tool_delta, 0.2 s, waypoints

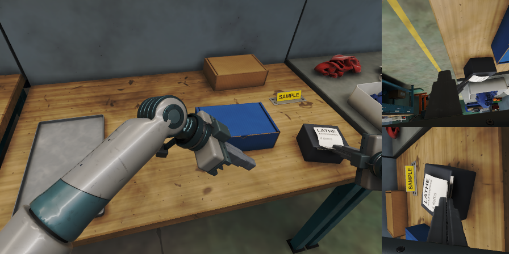R 469 517 475, 3 59 80, -3 80 -59, 0. L 160 445 353, 76 64 13, -17 0 99, 0. Base. Camera 612, 4 69 73, 100 -5 0

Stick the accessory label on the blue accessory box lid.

R499502500497500500500 L502507498 B500500500
